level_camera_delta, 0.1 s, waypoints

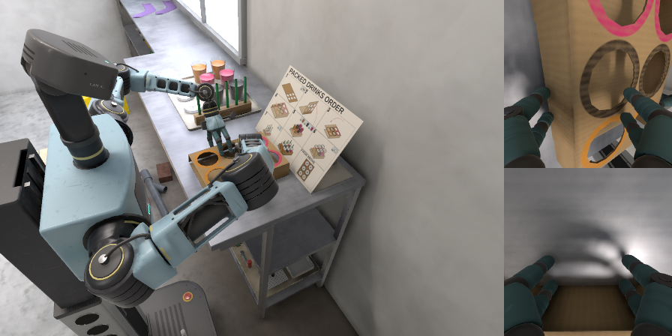R 1 793 681, -1 100 1, -89 0 -47, 84, tips 18 -50 132, 19 50 131, -19 50 131, -19 -50 131. L -108 761 872, 24 85 -46, 40 -52 -75, 90, tips 19 52 131, 19 -54 130, -19 -55 130, -19 53 131. Base. Camera 1698, 1 70 71, 100 -1 0

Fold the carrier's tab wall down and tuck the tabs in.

R499500500500500500499i500500500m500501501r500501500 L503497494501500501485t500500500i500503500m500505501r500499500 B501500500
